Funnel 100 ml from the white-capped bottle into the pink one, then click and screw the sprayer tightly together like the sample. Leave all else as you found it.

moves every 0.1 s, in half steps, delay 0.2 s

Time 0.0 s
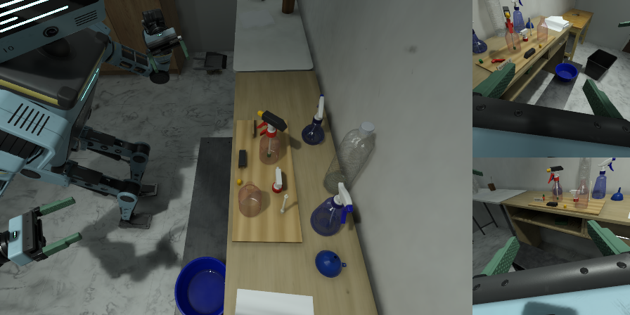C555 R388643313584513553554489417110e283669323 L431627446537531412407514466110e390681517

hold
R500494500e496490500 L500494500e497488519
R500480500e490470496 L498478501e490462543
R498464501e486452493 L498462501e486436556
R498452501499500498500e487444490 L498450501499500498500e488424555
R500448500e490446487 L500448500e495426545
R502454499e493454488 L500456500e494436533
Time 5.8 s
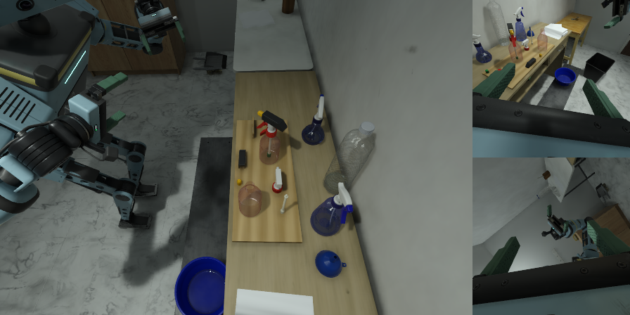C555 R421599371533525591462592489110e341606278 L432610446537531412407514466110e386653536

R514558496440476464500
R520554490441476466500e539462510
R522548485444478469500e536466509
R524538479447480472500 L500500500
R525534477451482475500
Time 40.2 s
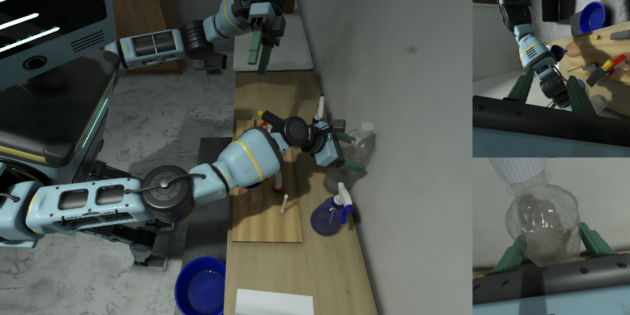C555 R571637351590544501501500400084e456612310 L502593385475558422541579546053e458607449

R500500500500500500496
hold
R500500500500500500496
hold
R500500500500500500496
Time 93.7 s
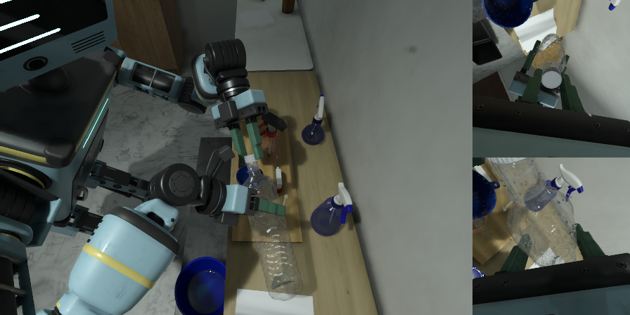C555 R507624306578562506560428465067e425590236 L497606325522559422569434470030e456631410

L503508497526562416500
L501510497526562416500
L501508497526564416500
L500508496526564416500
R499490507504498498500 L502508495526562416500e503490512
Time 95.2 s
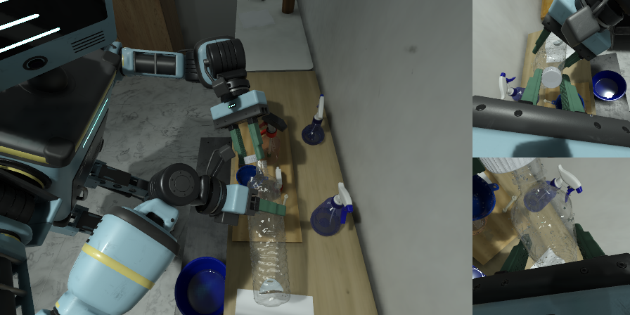C555 R507624306578562506559428463067e425590236 L497606325522559422421557521030e460617427

L500502496525566414500
L500502494523564415500
L501502493524564417500
L501504493526564416500
L501502493526564416500e499498498
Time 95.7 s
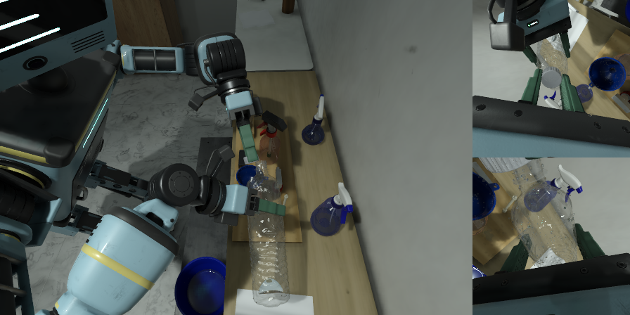C555 R507624306578562506560428463067e424590236 L497606325522559422504579561030e461613430

L500504494523562419500
L500504494514540449500
hold
hold
hold
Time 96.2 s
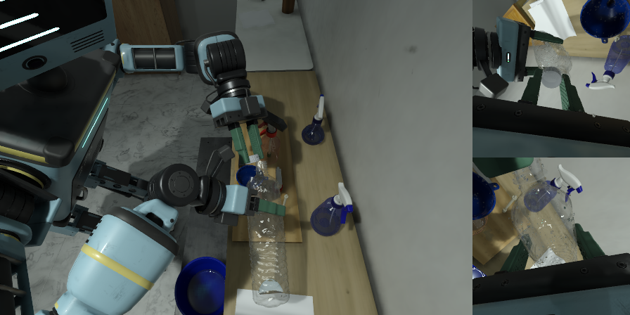C555 R507624306578562506560428463067e424590236 L497606325522559422577538551030e461612431

L497498499500502500513
L498494505498496505500
L498496505489474535500
L499498503478450567500
L500500500475438582500
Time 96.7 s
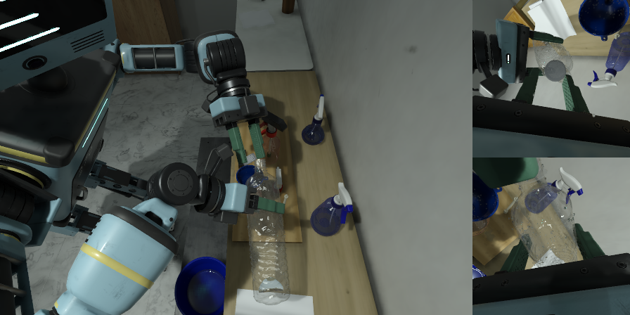C555 R507624307579561507560428465067e425590236 L497606325522559422577538551043e461611431

L500498500474436584500
L500498500474436584500
L498500501473436587500
L500500500473436587500
L500502500474436584500
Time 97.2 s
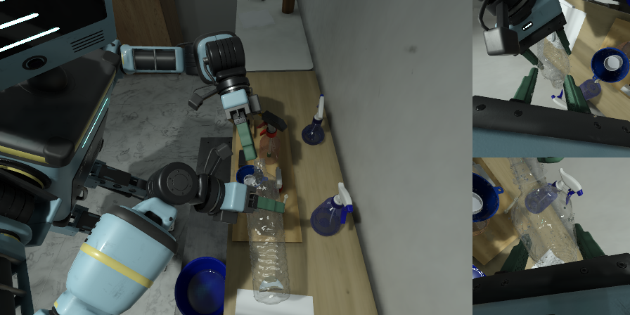C555 R507623307579561508560428465067e425590236 L497606326522559422500580560043e461614430

L500500500475436586500
L500500500475436586500
L500500500473434587500
L500500500474436584500
L500500500474436584500
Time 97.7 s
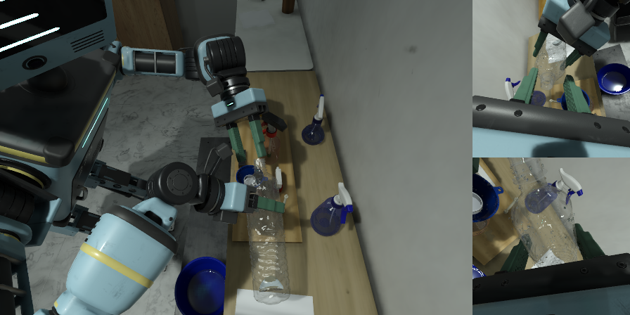C555 R507623307579561508560428465067e425590236 L497606326522559422417553517043e460617427

L500500500475436586500
L499502498475436586500e496522480
L499500498475436586500
L500500500474436584500
L500498500474434584500
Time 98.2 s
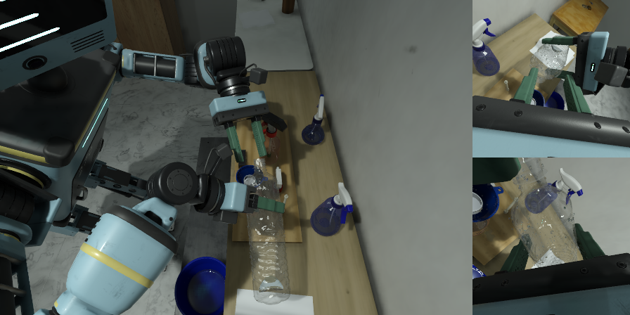C555 R507624307579561508560428465067e425590236 L497606326521559422413476458043e460621424

L500502500475434586500
L500502500475440582500
L500500500484462550500
L500500500495486519500
hold
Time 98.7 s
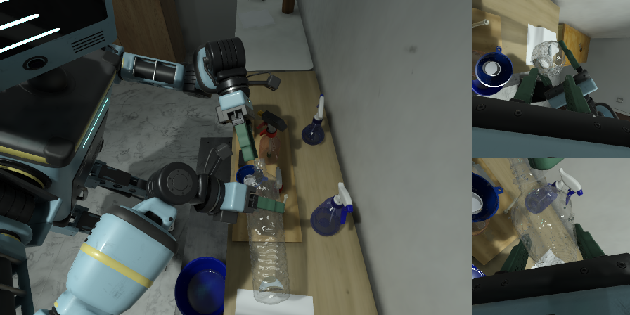C555 R507623307579561508560428465067e425590236 L497606326522558422490422439043e458626419

L500500500500500500460
L500500500499500498460
L500500500500500500464
hold
hold
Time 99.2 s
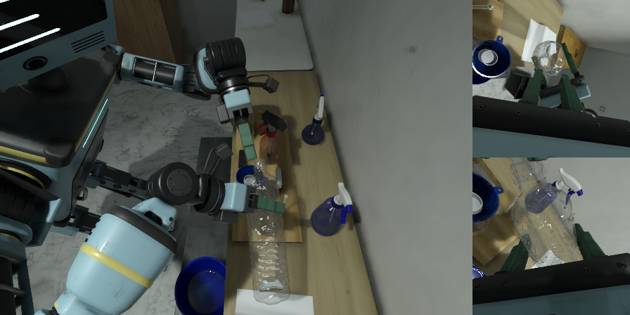C555 R507623307579561508560428465067e425590236 L497606326522558422500420440021e458627418

hold
hold
hold
L500500500510526466500
L500500500520550433500
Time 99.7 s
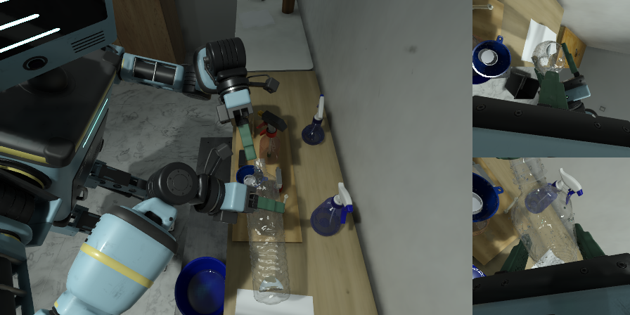C555 R507623307579561508560428465067e425590236 L497606326522559422501420440000e458626418

L500500500524558421500e504486514
L500500500524560421500
L500500500523560419500
L501500502525560418500
L500500500525560420500
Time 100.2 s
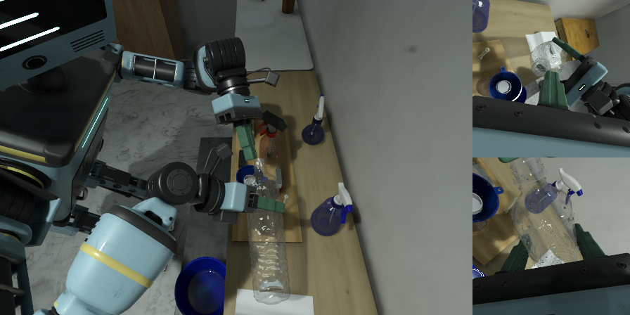C555 R507623307579561508560428465067e424590236 L497606325522559422439446442000e459623421

L499500498524562421500
L500500500524560421500
L503500501523560419500
L500500500523560419500
L500500500523560419500
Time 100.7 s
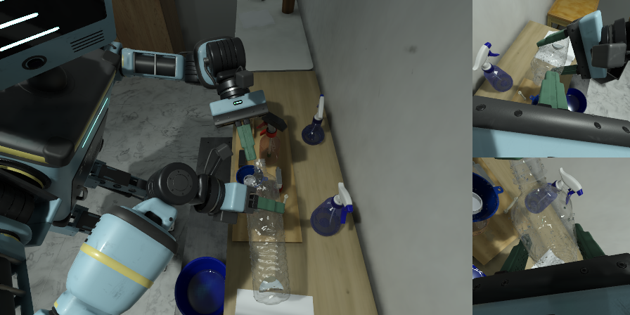C555 R507624307579561508560428465067e424590236 L497606325522559422403519487000e460619426

L500500500525562418500
L500500500525560420500
L500500500525560420500e501494502
L502500499525560418500
L502500499523560419500
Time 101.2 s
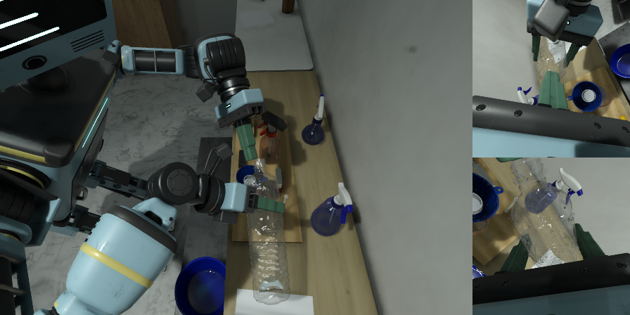C555 R507623307579561507560428465067e424590236 L497606325522559422450575542000e460615429

L500500500524560421500
L498500501525560420500
L499500498525560420500
L501500497525560418500
L502500499521556426500
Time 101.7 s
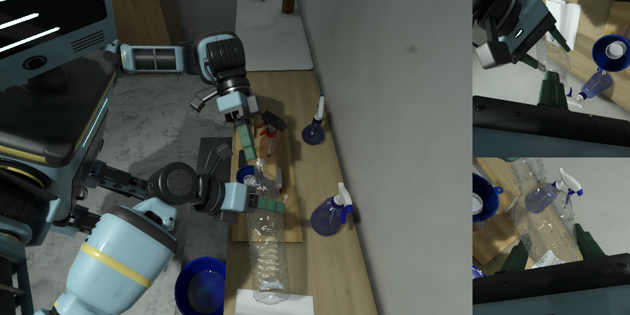C555 R507623307579561508560428465068e425590236 L497606325522559422539568562000e461613431

L500500500513536453500
L500500500506514482500
L500500500
hold
hold
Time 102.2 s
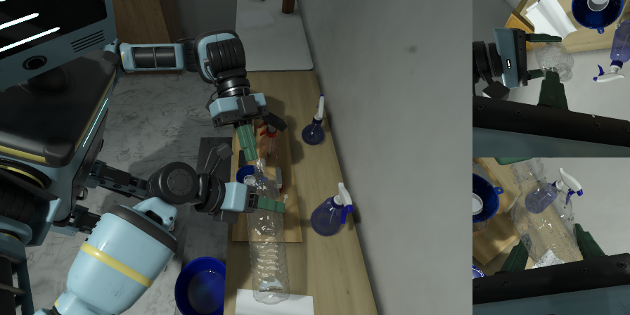C555 R507623307579561507560428465067e425590236 L497606325522558422586527544000e461611432

L500500500500500500540
L500500500500500500540
L501500502500500500540
L503498503500498500529
hold
